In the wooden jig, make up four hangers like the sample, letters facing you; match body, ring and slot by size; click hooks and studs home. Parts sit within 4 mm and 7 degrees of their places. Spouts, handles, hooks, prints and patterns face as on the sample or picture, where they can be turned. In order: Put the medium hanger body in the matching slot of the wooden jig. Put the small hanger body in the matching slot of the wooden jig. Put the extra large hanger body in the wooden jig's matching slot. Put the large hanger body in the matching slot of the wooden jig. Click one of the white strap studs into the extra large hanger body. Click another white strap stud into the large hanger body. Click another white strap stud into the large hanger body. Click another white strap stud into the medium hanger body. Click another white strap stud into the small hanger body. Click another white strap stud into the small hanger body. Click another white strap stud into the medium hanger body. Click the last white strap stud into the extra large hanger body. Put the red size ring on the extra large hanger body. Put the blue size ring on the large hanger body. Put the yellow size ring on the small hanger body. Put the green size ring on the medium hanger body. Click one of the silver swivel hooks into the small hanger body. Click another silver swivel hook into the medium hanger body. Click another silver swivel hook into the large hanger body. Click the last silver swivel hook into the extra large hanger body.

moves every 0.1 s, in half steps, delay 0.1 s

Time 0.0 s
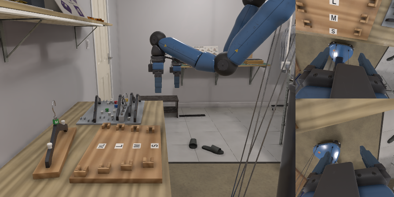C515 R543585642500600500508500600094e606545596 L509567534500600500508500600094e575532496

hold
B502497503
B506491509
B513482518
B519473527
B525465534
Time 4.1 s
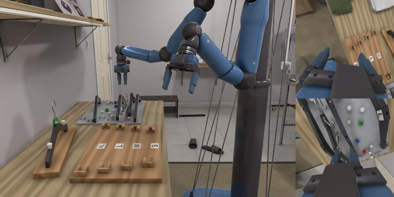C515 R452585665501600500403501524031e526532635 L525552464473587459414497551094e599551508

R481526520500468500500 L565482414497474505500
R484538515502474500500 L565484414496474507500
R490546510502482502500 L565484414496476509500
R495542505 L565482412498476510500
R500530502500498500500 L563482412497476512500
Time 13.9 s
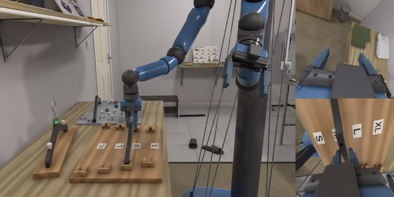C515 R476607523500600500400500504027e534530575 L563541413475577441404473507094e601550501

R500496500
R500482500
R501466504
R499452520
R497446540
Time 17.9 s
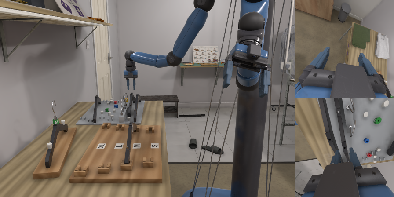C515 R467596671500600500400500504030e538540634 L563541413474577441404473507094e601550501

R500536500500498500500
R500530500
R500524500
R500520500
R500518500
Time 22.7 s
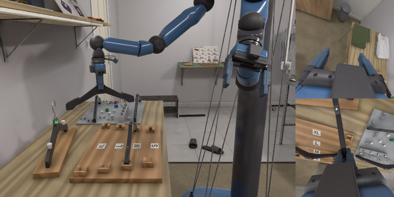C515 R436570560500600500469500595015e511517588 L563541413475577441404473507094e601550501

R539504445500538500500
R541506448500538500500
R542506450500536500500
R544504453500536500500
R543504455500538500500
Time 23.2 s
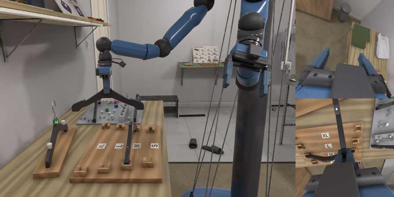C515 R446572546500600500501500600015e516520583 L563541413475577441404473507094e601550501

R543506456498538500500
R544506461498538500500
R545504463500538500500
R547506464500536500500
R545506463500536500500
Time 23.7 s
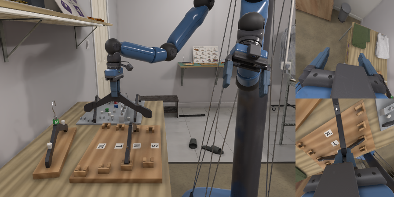C515 R460573534500600500540500592015e525526579 L563541413475577441404473507094e601550501

R544506467500538500500
R544506469500538500500
R544506471498538500500
R544508471498538498500
R543508473500536498500
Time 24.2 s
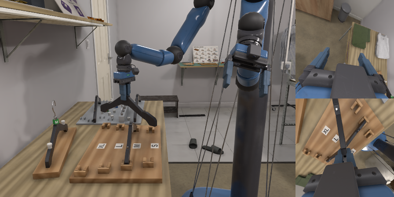C515 R471575526500600499567501574015e531529577 L563541413475577441404473507094e601550501

R543510475500536500500
R543510475500538500500
R543512475500538500500
R540514478500536500500
R540514478500536500500
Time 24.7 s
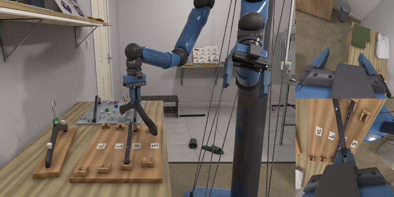C515 R482579519500600500589500545015e538532575 L563541413475577441404473507094e601550501

R540516478500538500500
R537520482500538500500
R537526482500536500500
R535532481500536500500
R530542486500530500500
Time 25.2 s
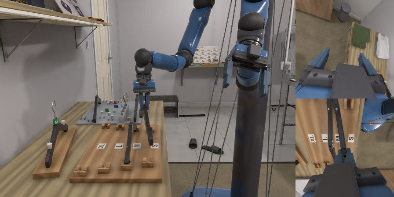C515 R493585513500600500599500511015e543535574 L563541413475577441404473507094e601550501

R521548490498522500500
R512544494498512500500
R504532499
R500518500
hold
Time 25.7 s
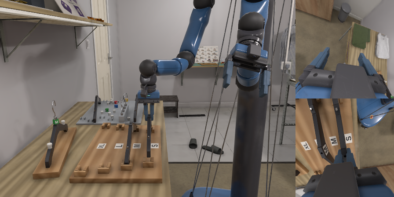C515 R497596511501600500600499497015e546536575 L563541413475577441404473507094e601550501

hold
R500498500500502500500
hold
hold
R500498500496500501500
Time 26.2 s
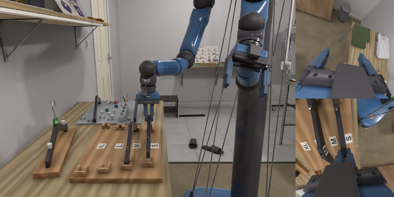C515 R497596511500600499600500496015e546536574 L563541413475577441404473507094e601550501

R498498500491500502500
R498498500489500502500
R498498500490500500500
hold
hold
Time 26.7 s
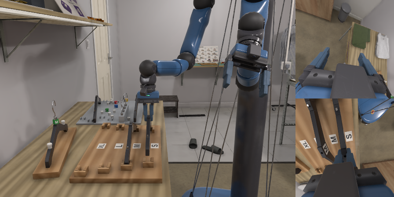C515 R496596511500600492600500496015e547538577 L563541413474577441404473507094e601550501

hold
R502508498
R502518498
R500520500
R500516500
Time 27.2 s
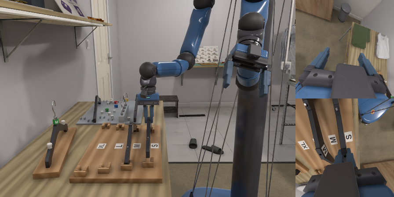C515 R496599511500600492600500496015e547538577 L563541413475577441404473507094e601550501

R500514502
R500514500
R500514500
R500514500
R500514500
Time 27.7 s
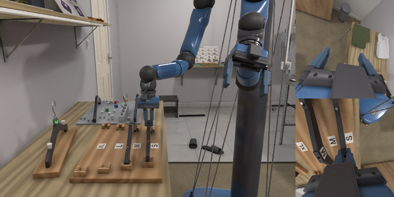C515 R496602511500600493600500496015e547537577 L563541413474577441404473507094e601550501

hold
hold
hold
R499504494
R499498487
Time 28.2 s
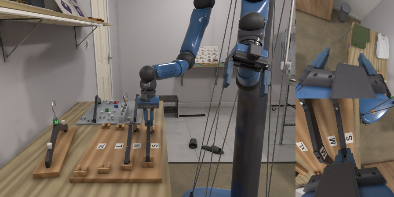C515 R496602511500600492600500496015e547537577 L563541414474577441404473507094e601550502

R496496489498498502500
R495496495
hold
hold
R502498500500500502500
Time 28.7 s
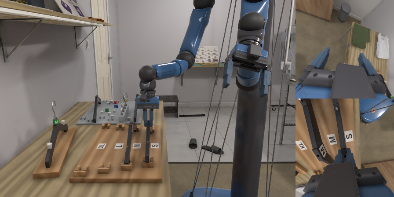C515 R496602509500600492600500496015e546537576 L563541413474577441404473507094e601550501

R506498501500502502500
hold
R504500501500502498500
R500498500500500498500
R498498500
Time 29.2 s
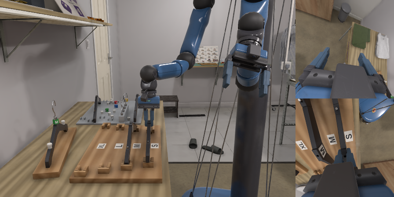C515 R497602509499600491600500496015e547537576 L563541413475577441404473507094e601550501

R498502502
R499508506
R501510506
R501514506
hold
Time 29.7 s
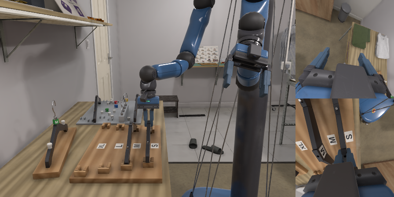C515 R496602509500600492600500495015e547537576 L563541413474577441404473507094e601550501

R501514506
hold
hold
R500496508
R500478510
R499466504
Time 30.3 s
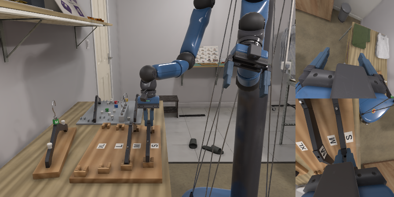C515 R496601510499600491600500495015e547537577 L563541413474577441404473507094e601550501

R502466502
R502480502
R502494500
hold
hold
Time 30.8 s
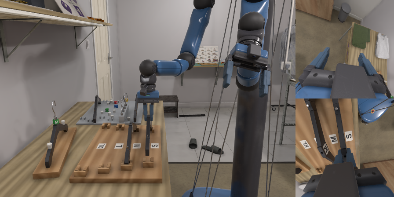C515 R496596511499600492600500495015e547538578 L563541413474577441404473507094e601550501

R502500502504498499500
R502504502510498500500
R502504502512500501500
R502502502508500500500
R502502502504500499500
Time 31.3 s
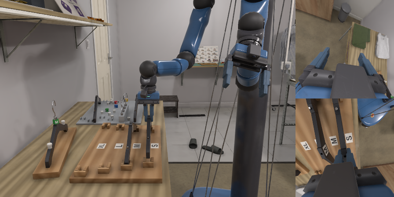C515 R496597511500600498600500496015e546536575 L563541413475577441404473507094e601550501

hold
hold
R500498500
R500500500
R500508500
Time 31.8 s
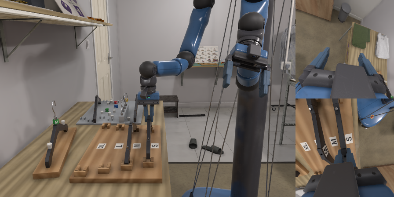C515 R497597512500600500600500496015e546536575 L563541413475577441404473507094e601550501

R500516500
R500518500
R500516500
R500514500
R500514500
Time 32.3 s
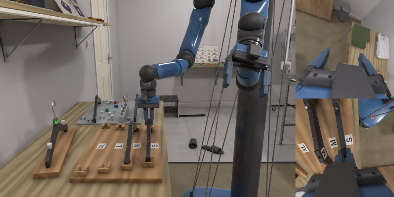C515 R497601511500600500600500496015e546536574 L563541413475577441404473507094e601550501

R500514500
R500512500
R500508500
hold
hold
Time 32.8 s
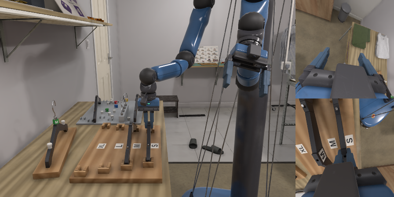C515 R496605511500600499600500496015e546536574 L563541413474577441404473507094e601550501

hold
R502500500502500500513
hold
hold
hold
R500500500
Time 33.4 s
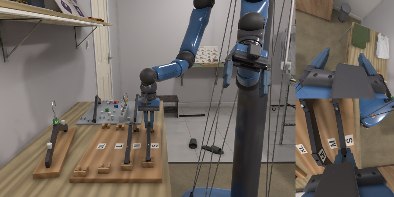C515 R497605511500600499600500496021e546536574 L563541413475577441404473507094e601550501

hold
hold
hold
hold
hold
